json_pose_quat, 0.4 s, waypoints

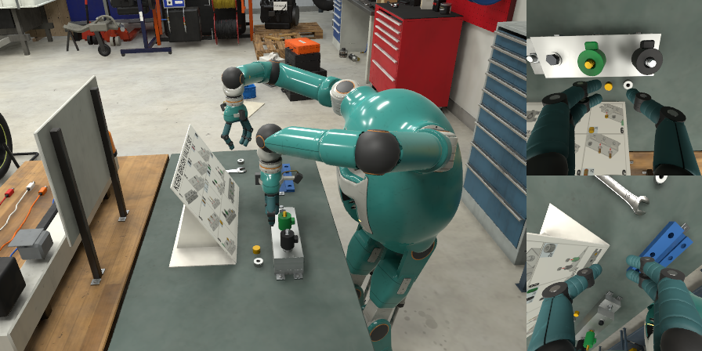R 419 -297 178, 0 1 -100, -93 -37 0, 34, tips 0 -26 145, 12 25 147, -12 25 147. L 439 118 142, 1 -1 -100, 35 94 -1, 34, tips 0 26 145, 12 -26 147, -12 -25 147. Base. Camera 755 1065 830, -26 -83 -49, -95 32 -4
{"right": {"position": [0.419, -0.297, 0.178], "rotation": [0.003, -0.829, 0.560, 0.002], "gripper": 0.034, "thumb": [0.000, -0.026, 0.145], "index": [0.012, 0.025, 0.147], "middle": [-0.012, 0.025, 0.147]}, "left": {"position": [0.439, 0.118, 0.142], "rotation": [0.004, 0.178, 0.984, -0.003], "gripper": 0.034, "thumb": [0.000, 0.026, 0.145], "index": [0.012, -0.026, 0.147], "middle": [-0.012, -0.025, 0.147]}, "base": [0.000, 0.000, 0.000]}

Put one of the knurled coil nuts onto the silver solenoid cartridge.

{"right": {"gripper": 0.033, "thumb": [0.000, -0.026, 0.146], "middle": [-0.012, 0.024, 0.147]}, "left": {"position": [0.492, 0.144, 0.043], "rotation": [0.001, -0.035, 0.999, -0.003], "thumb": [0.000, 0.026, 0.146], "index": [0.012, -0.025, 0.147], "middle": [-0.012, -0.025, 0.146]}}
